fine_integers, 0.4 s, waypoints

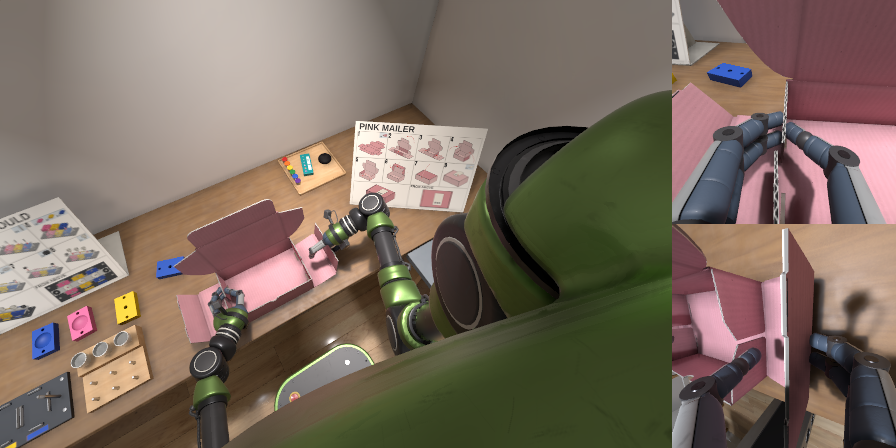R 439 -192 61, 16 46 -88, 5 -89 -45, 52, tips 0 -34 145, 12 35 147, -12 35 147. L 475 120 58, 90 -2 -43, -4 -100 -3, 0, tips 0 7 144, 12 -7 146, -12 -6 145. Base. Camera 86 -36 914, 42 -26 -87, -52 -85 0
43920,-19240,6068,-26576,-116,-2282,5191,0,-3400,14529,1152,3534,14692,-1151,3467,14692,47488,11974,5790,-26492,743,-16770,0,0,712,14362,1152,-701,14646,-1151,-621,14528,0,0,0

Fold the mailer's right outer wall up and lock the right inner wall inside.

43655,-14992,10819,-26496,-601,-4744,4826,0,-3490,14594,1152,3040,14633,-1151,3138,14599,47255,11947,4498,-26493,431,-17197,0,0,-1687,12865,1152,1389,13446,-1152,1409,13539,2,-3,2
